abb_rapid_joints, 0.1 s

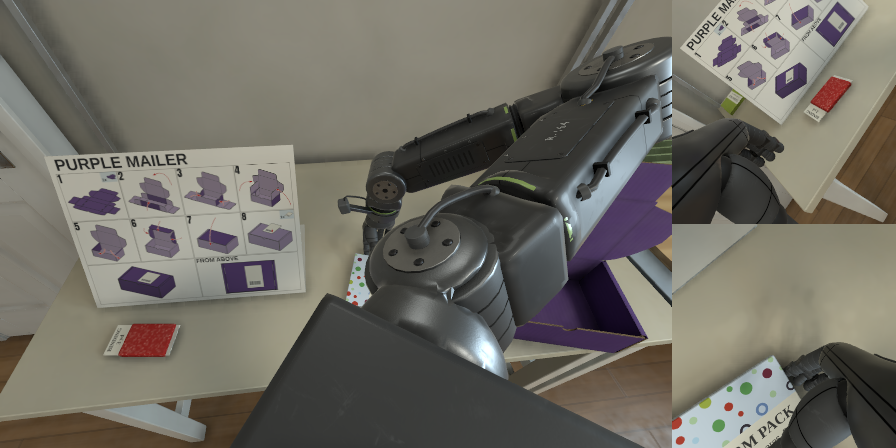R joints 60 119 -98 132 78 -55 73, 190 -424 860, -33 51 -79, 42 -67 -61, 81, tips 12 -10 103, 19 88 105, 3 88 105, -11 90 102, -23 86 87. L joints 85 47 -85 90 -76 63 147, 547 148 981, -2 6 -100, -29 95 6, 81, tips 13 10 103, 17 -88 104, 3 -89 105, -10 -89 102, -24 -87 86. Torso joints 714. Base. Head -62 49. Camera 89 -70 1382, 31 -58 -75, -88 -47 0
T_ROB_R: MoveAbsJ [59.6,118.7,-97.6,131.5,77.7,-55.2,72.8], vmax, fine, tool0;
T_ROB_R: g_MoveTo 80.6;
T_ROB_R: Set_thumb [12.5,-9.8,103.5];
T_ROB_R: Set_index [18.6,88.3,104.5];
T_ROB_R: Set_middle [2.9,88.0,104.9];
T_ROB_R: Set_ring [-10.8,90.0,102.5];
T_ROB_R: Set_little [-23.1,86.1,86.8];
T_ROB_L: MoveAbsJ [85.0,46.6,-84.6,90.2,-75.8,63.1,146.5], vmax, fine, tool0;
T_ROB_L: g_MoveTo 80.6;
T_ROB_L: Set_thumb [12.6,10.4,103.3];
T_ROB_L: Set_index [17.5,-88.4,104.4];
T_ROB_L: Set_middle [2.9,-88.5,105.4];
T_ROB_L: Set_ring [-10.4,-89.3,102.1];
T_ROB_L: Set_little [-23.5,-86.7,86.5];
Set_torso [714.3];
Set_base [0.0,0.0,0.0];
Set_head [-61.7,48.5];

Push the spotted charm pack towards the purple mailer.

T_ROB_R: MoveAbsJ [60.5,117.4,-96.7,133.7,76.7,-57.2,75.5], vmax, fine, tool0;
T_ROB_R: Set_thumb [12.5,-9.9,103.7];
T_ROB_R: Set_index [19.1,89.6,104.6];
T_ROB_R: Set_middle [3.3,88.8,105.4];
T_ROB_R: Set_ring [-10.7,89.2,102.8];
T_ROB_R: Set_little [-23.4,87.1,85.7];
T_ROB_L: Set_thumb [12.9,9.6,103.6];
T_ROB_L: Set_index [17.5,-87.9,104.5];
T_ROB_L: Set_middle [3.0,-88.4,105.1];
T_ROB_L: Set_ring [-10.4,-89.9,102.2];
T_ROB_L: Set_little [-23.8,-86.9,85.8];
Set_base [0.2,0.1,0.0];
